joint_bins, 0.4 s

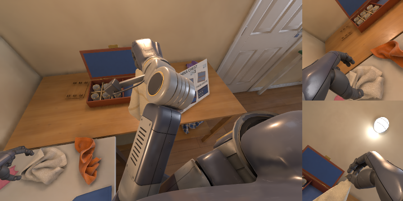R joints -93 74 57 135 -58 -60 -36, 447 -95 1307, 64 -3 -77, 77 -3 64, 0, tips 17 44 123, 24 58 125, 5 54 124, -10 43 56, -22 41 51. L joints 107 97 -120 104 112 -25 -33, 346 452 1002, 0 0 -100, -98 20 0, 72, tips 15 -3 124, 24 -90 126, 7 -91 125, -10 -40 66, -21 -39 59. Torso joints 699. Base. Head -19 53. Camera 102 -21 1552, 57 -20 -80, -32 -95 0

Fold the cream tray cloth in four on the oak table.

128 128 128 128 128 128 128 0 128 128 128 128 128 128 128 128 128 128 128 128 128 128 128 128 128 128 128 128 128 128 192 128 128 128 128 128 128 128 128 128 128 128 128 128 128 128 128 128 128 128 128 128
